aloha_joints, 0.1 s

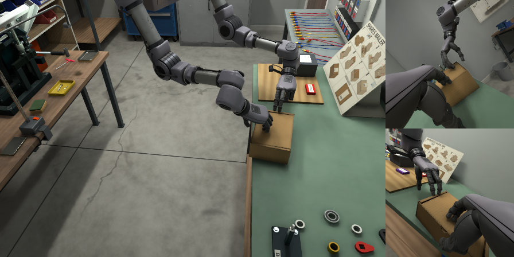R joints 19 -4 82 32 -75 -36, 556 -118 927, -8 24 -97, 77 63 10, 46, tips 15 17 124, 23 77 126, 5 77 125, -13 72 121, -34 78 110. L joints 26 -2 63 60 -73 -82, 568 64 904, 13 -41 -90, -28 86 -43, 96, tips 15 12 123, 25 -98 126, 5 -106 125, -11 -40 66, -27 -38 59. Torso joints 598. Base. Camera 895 -897 1660, -48 56 -67, 79 61 -5
[0.458, -0.028, 1.094, 1.052, -1.274, -1.432, 1.00, 0.015, 0.012, 0.123, 0.025, -0.098, 0.126, 0.005, -0.106, 0.125, -0.011, -0.040, 0.066, -0.027, -0.038, 0.059, 0.340, -0.077, 1.430, 0.553, -1.309, -0.626, 0.48, 0.015, 0.017, 0.124, 0.023, 0.077, 0.126, 0.005, 0.077, 0.125, -0.013, 0.072, 0.121, -0.034, 0.078, 0.110, 0.598, 0.000, 0.000, 0.000]

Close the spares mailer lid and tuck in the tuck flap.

[0.449, -0.042, 1.096, 1.001, -1.273, -1.420, 0.90, 0.015, 0.012, 0.123, 0.025, -0.093, 0.128, 0.005, -0.107, 0.125, -0.011, -0.040, 0.066, -0.027, -0.038, 0.059, 0.335, -0.072, 1.423, 0.554, -1.318, -0.620, 0.47, 0.015, 0.016, 0.124, 0.024, 0.077, 0.126, 0.005, 0.077, 0.125, -0.013, 0.076, 0.122, -0.034, 0.078, 0.110, 0.597, 0.000, 0.000, 0.000]
